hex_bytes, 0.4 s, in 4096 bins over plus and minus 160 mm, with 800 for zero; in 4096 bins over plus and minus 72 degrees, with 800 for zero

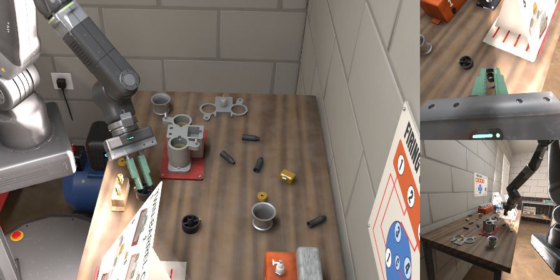R -153 906 868, 33 70 -63, -88 0 -47, 13. Base. Camera 1028, 0 67 75, 100 0 0

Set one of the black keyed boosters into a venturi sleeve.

872411664A0D84E634FF8800800800
